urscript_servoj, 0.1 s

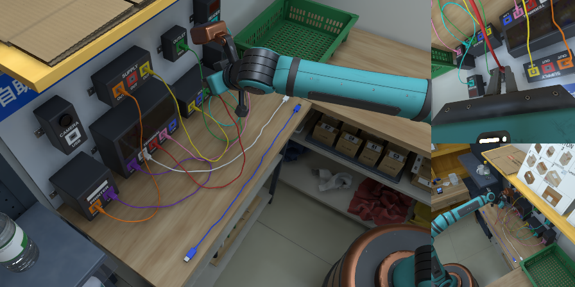R joints -4 5 89 -32 45 47, 861 -21 295, 70 -32 -64, 45 89 5, 10. Camera 551 615 906, 26 -57 -78, -91 -42 0
servoj([-0.0779, 0.0818, 1.5484, -0.5566, 0.7824, 0.8192])
rq_move(231)

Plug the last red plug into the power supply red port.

servoj([-0.1029, 0.1611, 1.4052, -0.3711, 0.6948, 0.4784])
rq_move(255)
